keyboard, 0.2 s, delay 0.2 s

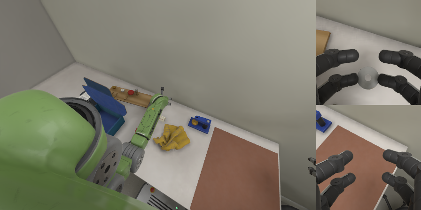R 596 498 106, -5 71 70, 100 0 7, 40, tips 18 -28 146, 18 28 147, -18 28 147, -18 -28 147. L 35 712 597, 12 73 67, 98 0 -18, 23, tips 18 20 130, 18 -19 131, -18 -21 131, -18 21 131. Base. Head 31 52. Camera 1660, 0 79 61, 100 0 0

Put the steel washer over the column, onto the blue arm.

L> d44 r11 s17 e5 x1
